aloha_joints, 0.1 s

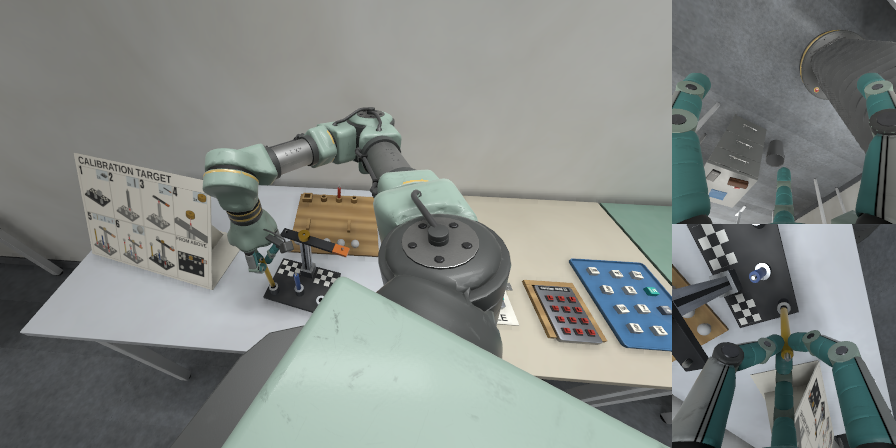R joints 72 58 -77 130 -137 116 154, 372 -258 159, 0 0 -100, 53 85 0, 6, tips 0 -8 146, 11 7 146, -10 6 146. L joints 123 56 -86 117 -111 139 -76, 360 274 430, 0 0 -100, 0 -100 0, 142, tips 0 82 147, 71 -41 147, -71 -41 147. Torso joints 413. Base. Head -59 48. Camera 66 -67 646, 34 -57 -75, -86 -52 0
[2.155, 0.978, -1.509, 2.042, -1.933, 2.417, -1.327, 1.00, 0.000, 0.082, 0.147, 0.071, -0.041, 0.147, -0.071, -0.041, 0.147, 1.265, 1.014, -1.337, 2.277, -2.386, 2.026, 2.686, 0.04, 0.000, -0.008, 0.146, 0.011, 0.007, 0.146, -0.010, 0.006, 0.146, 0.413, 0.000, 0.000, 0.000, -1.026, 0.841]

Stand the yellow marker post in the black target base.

[2.155, 0.978, -1.509, 2.042, -1.933, 2.417, -1.327, 1.00, 0.000, 0.082, 0.147, 0.071, -0.041, 0.147, -0.071, -0.041, 0.147, 1.246, 1.015, -1.340, 2.276, -2.398, 2.013, 2.700, 0.00, 0.000, 0.001, 0.141, -0.002, 0.000, 0.138, 0.003, 0.000, 0.139, 0.413, 0.000, 0.000, 0.000, -1.026, 0.841]
